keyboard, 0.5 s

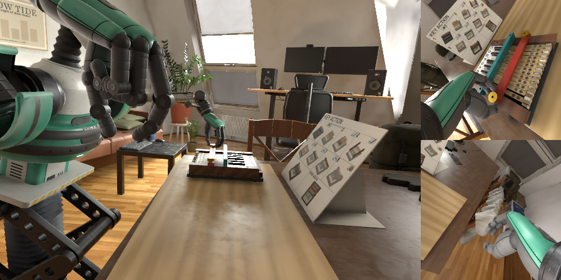R -87 49 290, 1 100 0, 99 -1 -14, 22, tips 15 28 124, 24 65 125, 6 65 125, -10 40 66, -22 39 59. L 27 261 1202, -1 100 0, -80 -1 60, 31, tips 15 -24 125, 24 -70 126, 7 -70 126, -10 -40 65, -21 -39 59. Base. Camera 352, 1 20 98, 100 -5 0

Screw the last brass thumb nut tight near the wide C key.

L> f1 s2 q53 little 0 0 1
